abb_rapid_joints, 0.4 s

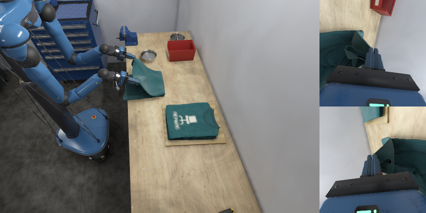R joints -13 -1 121 -15 -56 -75, 601 -146 1074, 91 -2 -41, -41 1 -91, 3. L joints -17 0 120 -17 -57 -74, 601 115 1076, 91 -2 -41, 41 -1 91, 3. Torso joints 735. Base. Camera 603 -1023 1991, 11 57 -81, 99 -15 3
T_ROB_R: MoveAbsJ [-13.0,-0.5,121.1,-15.4,-56.3,-75.3], vmax, fine, tool0;
T_ROB_R: g_MoveTo 3.2;
T_ROB_L: MoveAbsJ [-16.9,0.5,120.4,-17.0,-57.1,-74.2], vmax, fine, tool0;
T_ROB_L: g_MoveTo 2.6;
Set_torso [734.6];
Set_base [0.0,0.0,0.0];

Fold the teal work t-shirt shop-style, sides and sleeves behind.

T_ROB_R: MoveAbsJ [-13.1,-0.9,121.4,-15.6,-56.1,-75.2], vmax, fine, tool0;
T_ROB_R: g_MoveTo 0.0;
T_ROB_L: MoveAbsJ [-17.1,-0.2,120.5,-17.5,-56.0,-73.7], vmax, fine, tool0;
T_ROB_L: g_MoveTo 0.0;
Set_base [-0.2,0.0,0.0];
